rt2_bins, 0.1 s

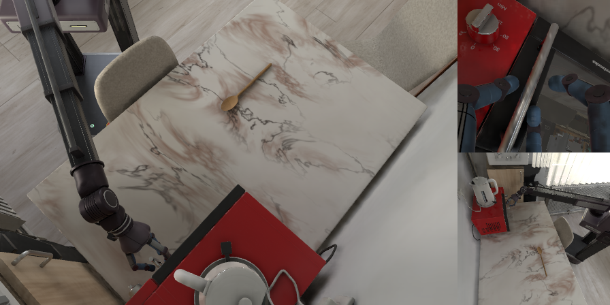R 959 429 943, 50 50 -71, -71 71 0, 40, tips 0 -28 147, 24 14 147, -24 14 147. Camera 1022 580 1957, -35 6 -93, 5 100 4

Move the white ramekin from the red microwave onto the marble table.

0 129 129 128 128 128 128 202 128 129 128 127 127 128 129 128 128
